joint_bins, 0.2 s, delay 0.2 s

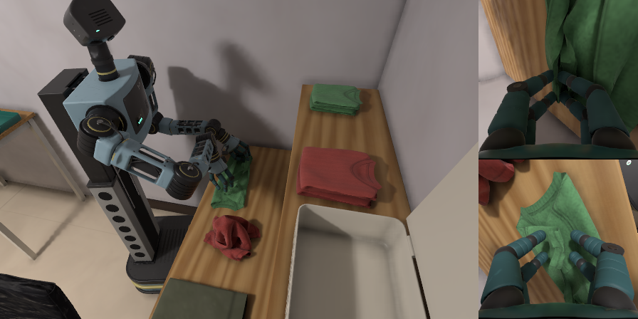R joints 61 18 -100 99 -138 94 133, 401 -65 47, 27 -29 -92, -67 63 -40, 33, tips 18 -24 131, 19 25 131, -19 25 131, -19 -24 131. L joints -10 2 -12 104 3 -49 -7, 502 136 32, 69 -19 -70, -67 22 -71, 0, tips 18 6 131, 19 -11 132, -19 -8 132, -19 8 132. Torso joints 759. Base. Camera 494 -855 921, -2 74 -67, 100 -1 -5

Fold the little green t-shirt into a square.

128 128 128 128 128 128 128 74 128 128 128 128 128 128 128 128 128 128 128 128 132 127 128 126 128 124 128 0 128 128 128 128 128 128 128 128 128 128 128 128 128 128 128 128
